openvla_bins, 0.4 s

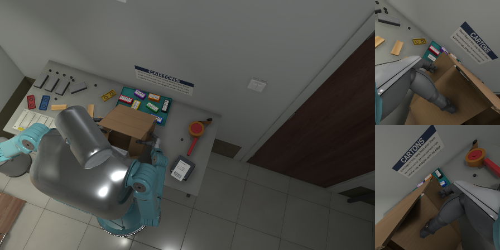R -249 75 1608, -84 -34 43, 54 -34 77, 96, tips 16 -12 123, 21 107 124, 4 107 125. L -482 7 1623, 91 21 35, 18 56 -81, 96, tips 16 13 123, 21 -107 124, 4 -108 125. Base. Camera 1758, 8 -40 -91

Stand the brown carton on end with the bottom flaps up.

130 115 124 69 122 137 240 128 127 127 127 127 128 128 128 128 133 118 123 77 100 127 239 128 128 128 128 129 128 128 129 129 128 128 128
